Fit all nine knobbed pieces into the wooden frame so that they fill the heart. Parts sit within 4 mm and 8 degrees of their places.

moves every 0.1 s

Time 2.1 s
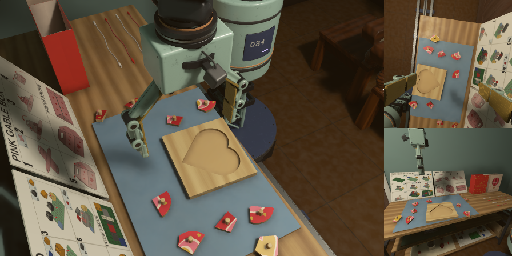C550 R497635358500600500411500454176e522475446

R500500500500500500460
R496503500500502500460
R489508499500504500460
R483519499500507500460
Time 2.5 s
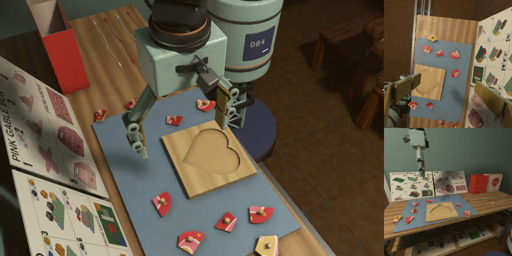C550 R493638358500600500409500458150e520476445

R482532499500511500460
R483541498500513500460
R486544499500512500460
R488543499499512501460
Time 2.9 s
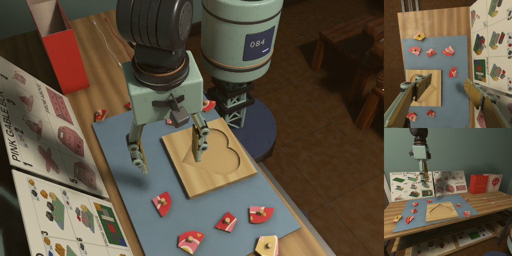C550 R486656358501600501403501476095e513485435

R489543499499513501460
R490543499499513501460
R491544500499513501460
R493541500499512501474
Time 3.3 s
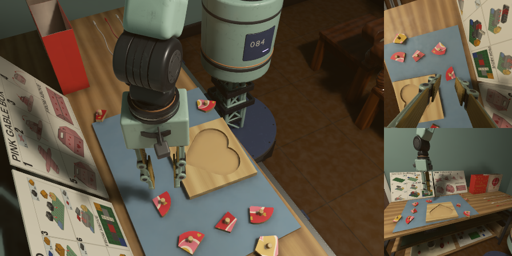C550 R482675357501600501400501496037e507496426

R494538500499511501500
R495530500499509501500
R497521500499506501500
R498514501499503500500
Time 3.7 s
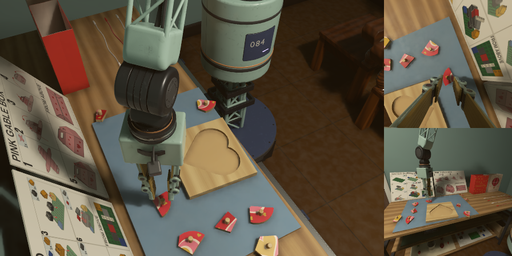C550 R480687357500600501400500508033e504504419

R499510500
R500506500
hold
hold
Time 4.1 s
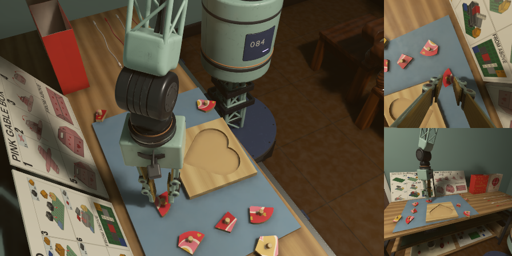C550 R480690357500600500400500508033e503506418

R500501500
R499509500
R499517500
R500517500
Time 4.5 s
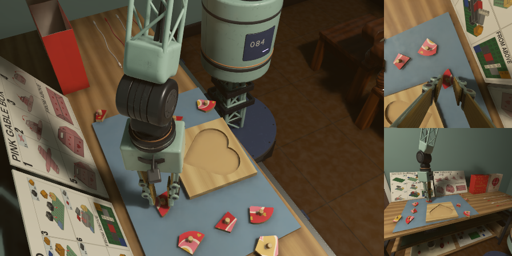C550 R480695357500600500400500508033e502509416

R500511501500500500467
hold
hold
hold
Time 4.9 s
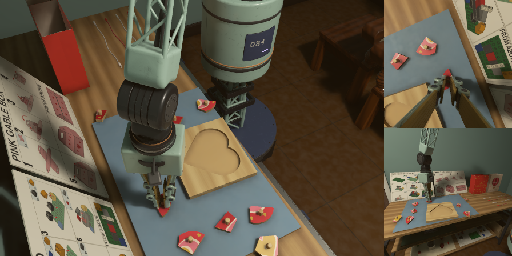C550 R480696358500600500400500508011e501511414

hold
hold
R500499500
R500492499
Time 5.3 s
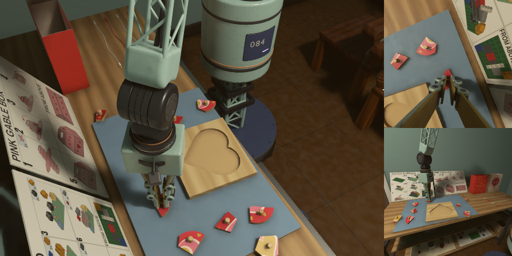C550 R480696357500600500400500508010e501510415

R501483501500499500500
R505476509500493500500
R511476518500484500500
R518481531500473500500
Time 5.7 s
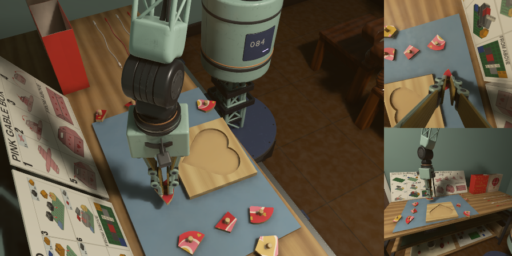C550 R483686363500600499400500490010e504502420

R523488541501464500500
R526495545502460500500
R527499545502459500500
R526501545502460499500
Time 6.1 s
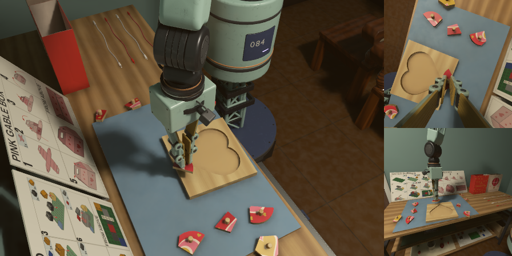C550 R495684383499600498424498435010e510492428

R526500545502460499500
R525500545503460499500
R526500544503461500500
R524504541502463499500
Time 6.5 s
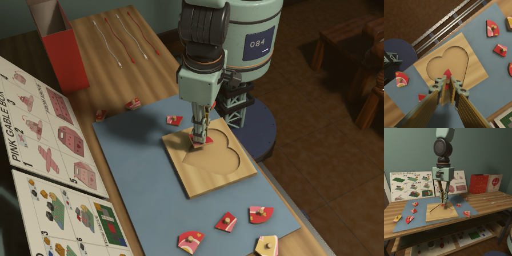C550 R506684402499600499475498403010e516486433

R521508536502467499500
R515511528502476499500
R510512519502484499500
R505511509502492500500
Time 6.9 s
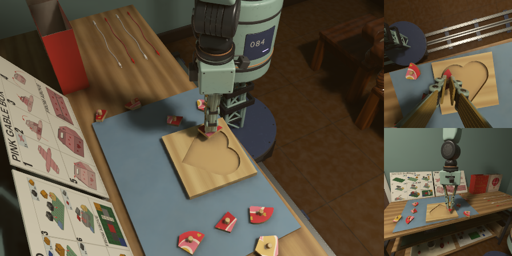C550 R512689413500600499509499400010e518487432

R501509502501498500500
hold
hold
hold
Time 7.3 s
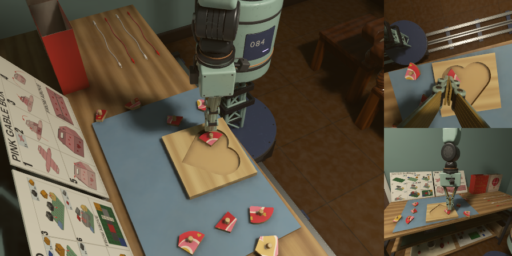C550 R512690413500600500509500400000e517489430

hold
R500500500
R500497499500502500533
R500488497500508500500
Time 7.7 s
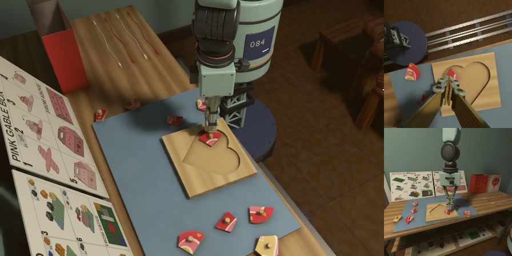C550 R512689413500600500506500400000e517489430

R501484495500516500500
R501491493500522500500
R501499492500524500500
R501503494500519500500
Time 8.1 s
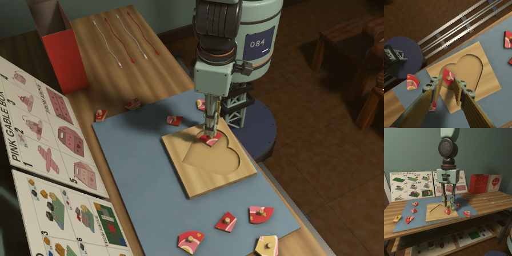C550 R513686410500600500474500403033e519486433

R501504496500512500500
R500507497
R500506499
R500503500
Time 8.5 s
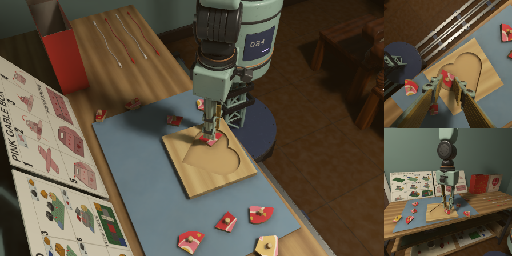C550 R513688409500600500467500406033e519488430

hold
hold
R500508501
R500514501499500499500
R499515500
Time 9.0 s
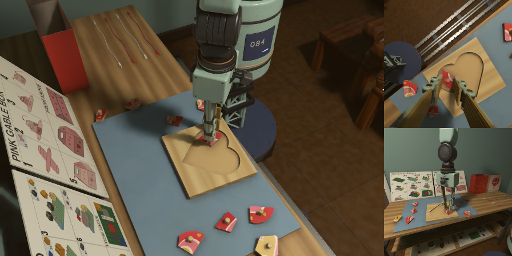C550 R513692409500600500467500406033e518491428

R499509501
R500505500
hold
hold
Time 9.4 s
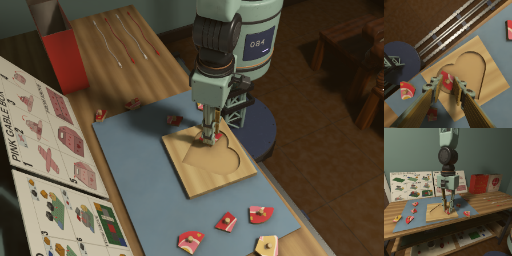C550 R513694409500600499467500406033e517493425

R500499500500500500467
hold
hold
hold
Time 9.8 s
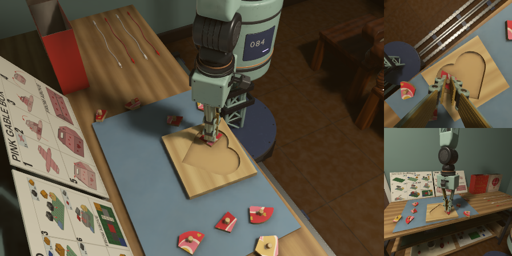C550 R513694409500600499467500406011e517493426

hold
hold
R500499500
R500492500
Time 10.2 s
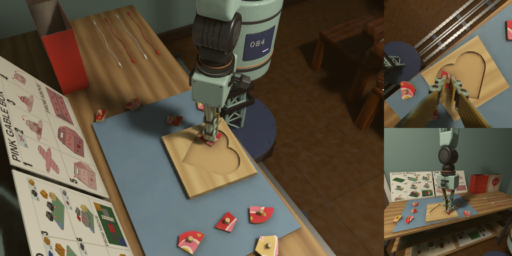C550 R513694409500600499467500406010e517493426

R500483500
R500477503500502500500
R500477504500505500500
R499489506501507500500
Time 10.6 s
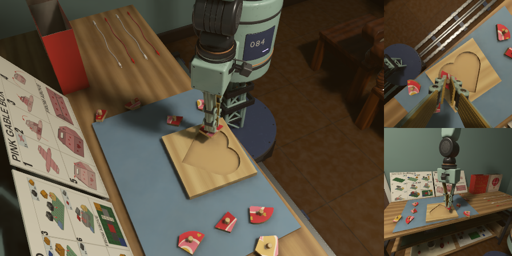C550 R513684410500600499462499407010e519485434

R499503507501508500500
R499512506501507500500
R500512505500505500500
R500511502
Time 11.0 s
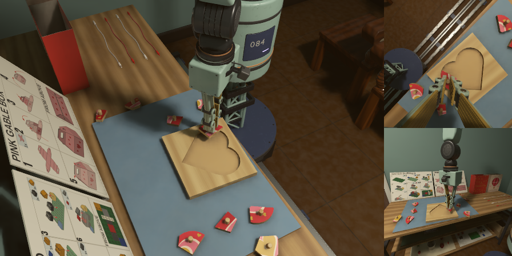C550 R512689413500600499454499411010e518487432

R500508500
R500504500
hold
R500500500
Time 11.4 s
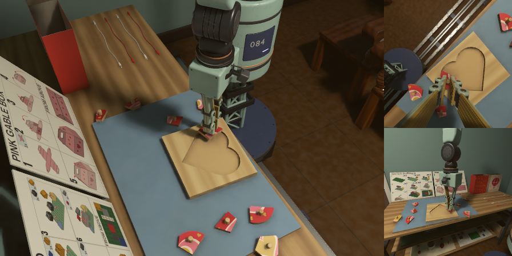C550 R512690413500600499454499411010e517489430

hold
hold
R500501500
R499503500
R499505500
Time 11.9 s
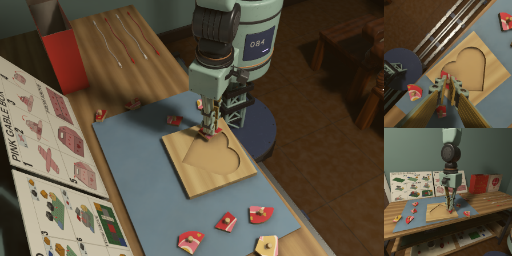C550 R512691413500600499454499411010e517490429

R500505500
R500505501500501500500
R500506502
R500505501
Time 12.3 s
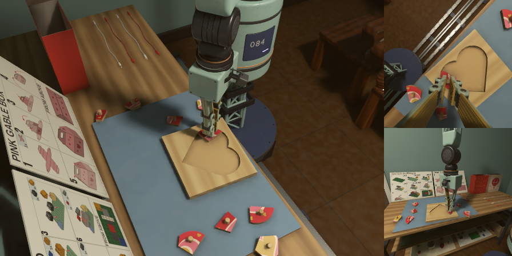C550 R512694413500600499453500411010e516492427

R500503501500500500510
hold
R500501500
hold
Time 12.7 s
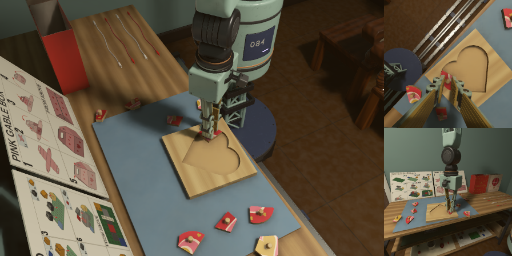C550 R512695413500600499453500411020e516493426

hold
hold
R500492500
R501484499500500500513
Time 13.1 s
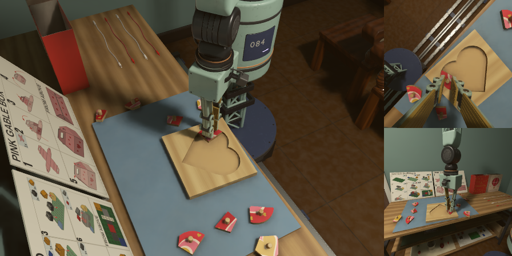C550 R512692413500600499454499411020e516491427

R505479491500502500500
R509481479501504500500
R516489465501507500500
R521497453500509500500
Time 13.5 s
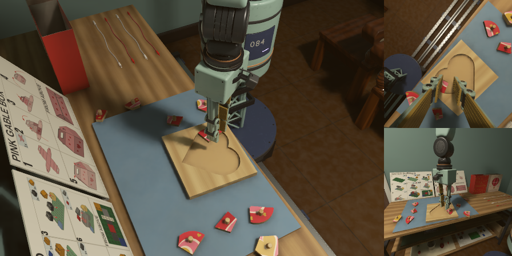C550 R517686402500600500446500416033e523486431

R525501448500510500500
R525500448499510499500
R524500449499511499500
R524500448498511499500
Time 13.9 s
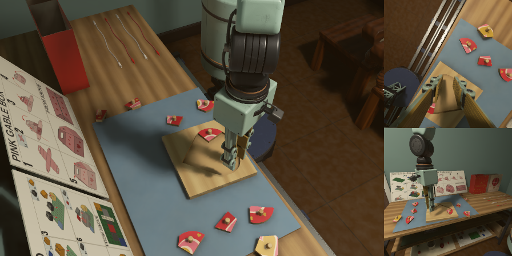C550 R528685379499600502433501426033e533491424

R525501448498510499500
R524501449498510499500
R523501453498510499500
R520502459498508499500
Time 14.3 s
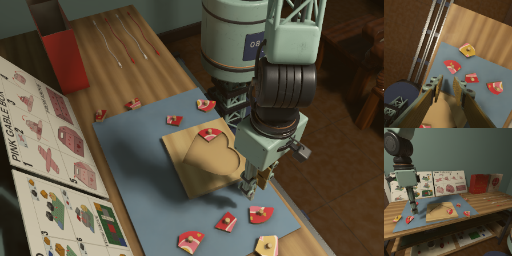C550 R538686357499600502423501437033e541498416

R515506468497506499500
R510511479498504499500
R505511490498502499500
R501509496
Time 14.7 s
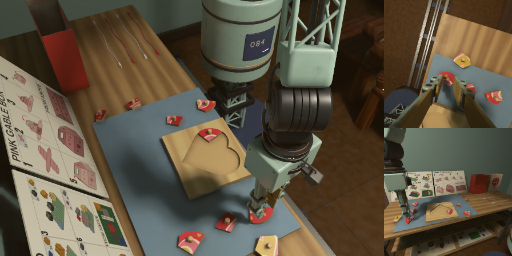C550 R542690349500600501419501441033e544504411

R499505500
hold
hold
hold
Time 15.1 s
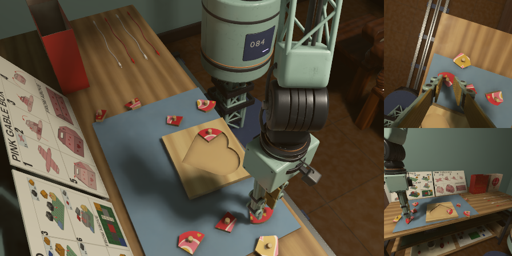C550 R541690349500600500420500441033e544505410

R500507500
R501514500
R501515500
R500510501
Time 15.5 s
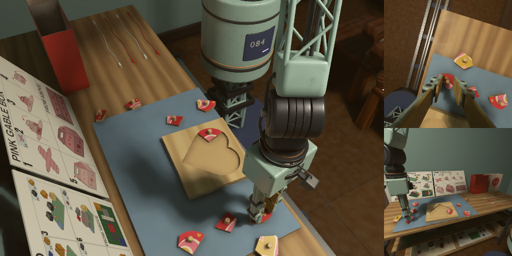C550 R542695349500600500420500441033e544508408

R500505500
hold
hold
R500500500499500500467
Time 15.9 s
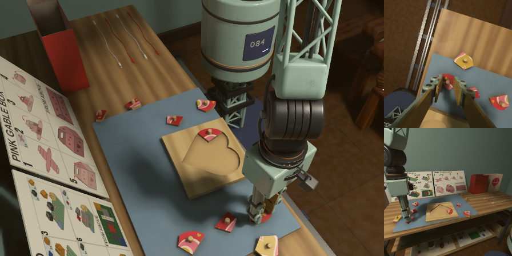C550 R542696349500600500420500441033e544509407

hold
hold
hold
hold
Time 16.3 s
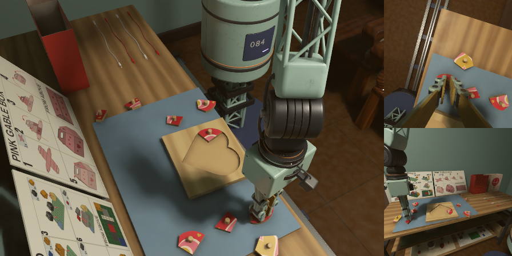C550 R542696349500600499420500441010e544509407

hold
R500498500
R500491500
R499483502
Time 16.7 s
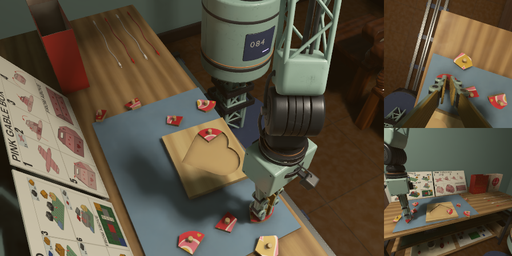C550 R542694349500600499420500441010e544507408

R495477509
R490477517
R483481529501500500500
R478488538
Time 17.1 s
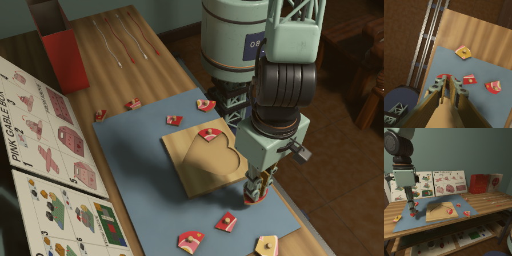C550 R536685359500600498420499441010e541498416

R476494543
R477499542
R479505539
R481508535
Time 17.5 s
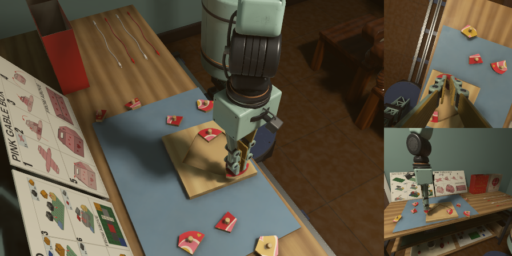C550 R526685377501600498420499441010e533492423

R486511526
R490512517502499501500
R496511508
R499509503
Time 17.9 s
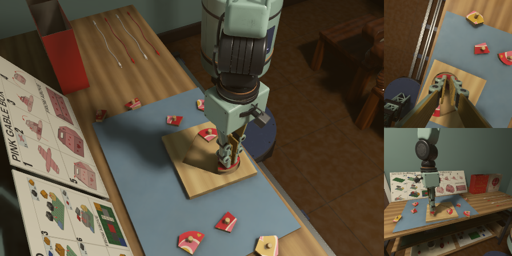C550 R523690384500600500420500440010e529493422

hold
hold
hold
hold
R500502499
